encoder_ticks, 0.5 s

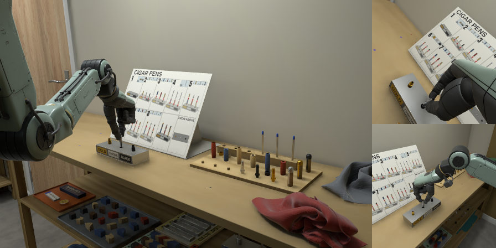R joints -51 6 105 -3 -71 4, 421 434 87, 5 4 -100, 68 73 7, 0, tips 20 43 148, 22 69 150, 8 54 76, -14 52 67. Torso joints 766. Camera 134 -702 414, 41 88 -26, 90 -43 -4
1467,2118,3243,2011,1245,2096,0,20,43,148,22,69,150,8,54,76,-14,52,67,766

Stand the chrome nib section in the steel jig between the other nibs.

1468,2108,3205,2011,1294,2098,0,22,51,146,23,61,147,8,53,76,-14,52,67,766
